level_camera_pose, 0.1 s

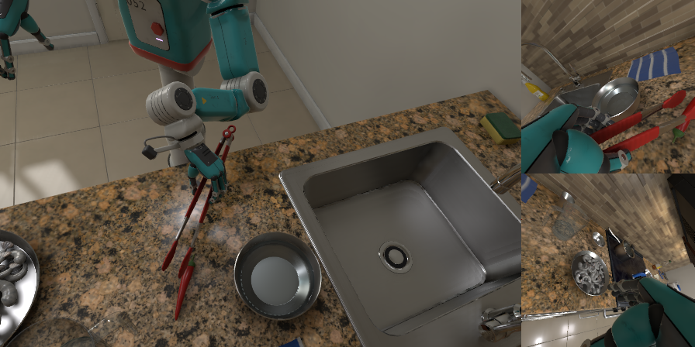R -313 327 409, 0 100 0, -40 0 -92, 63, tips 10 -8 81, 14 69 82, 3 70 83, -8 70 80, -19 69 68. L -54 495 290, -10 93 -34, -90 6 43, 24, tips 10 -15 82, 14 -49 82, 2 -48 83, -8 -47 80, -18 -44 72. Camera 632, 8 82 57, 100 -9 0
R422582352500600500460500408063t500500500i500500500m500500500r500500500l500500500 L486624322490593466410506543024t500500500i500500500m500500500r500500500l500500500

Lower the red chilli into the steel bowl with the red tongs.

L488628321494593465408508538009t500493498i500503499m500503499r500499500l500499500
